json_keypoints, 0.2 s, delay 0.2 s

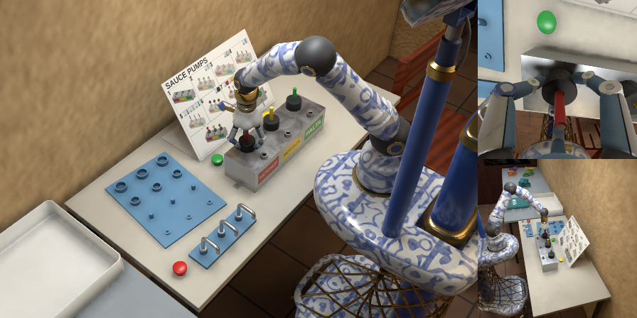R 480 101 929, 0 0 -100, -35 -94 0, 49, tips 0 -30 146, 33 15 146, -26 18 146. Base. Camera -316 1070 2153, 45 -53 -72, -77 -64 -1
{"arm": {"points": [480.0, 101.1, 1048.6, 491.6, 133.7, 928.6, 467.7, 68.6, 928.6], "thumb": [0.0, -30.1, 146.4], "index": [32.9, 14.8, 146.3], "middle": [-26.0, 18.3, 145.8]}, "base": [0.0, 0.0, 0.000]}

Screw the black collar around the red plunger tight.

{"arm": {"points": [480.3, 100.8, 1048.2, 503.9, 114.2, 928.2, 456.7, 87.5, 928.2], "thumb": [0.0, -14.8, 141.1], "index": [7.7, 11.5, 137.9], "middle": [-13.6, 0.3, 138.4]}, "base": [-0.1, 0.0, 0.000]}
